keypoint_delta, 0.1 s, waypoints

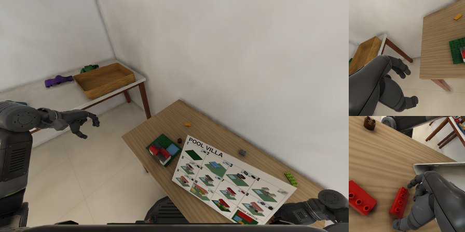R 479 708 9, 0 100 0, -97 0 -26, 55, tips 15 -1 124, 15 94 125, 6 44 74, -10 40 66, -21 39 60. L -370 415 303, 0 100 1, -26 1 -97, 50, tips 15 -14 125, 24 -79 125, 6 -79 125, -10 -40 66, -22 -39 59. Base. Head 0 47. Camera 727, 0 73 68, 100 0 0

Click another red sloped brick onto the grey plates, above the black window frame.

R500500500500499500500499500t500500500i500500500m500499500r500500500l500500500 L500500500t500500500i500500500m500500500r500500500l500500499 B500500500 E502499
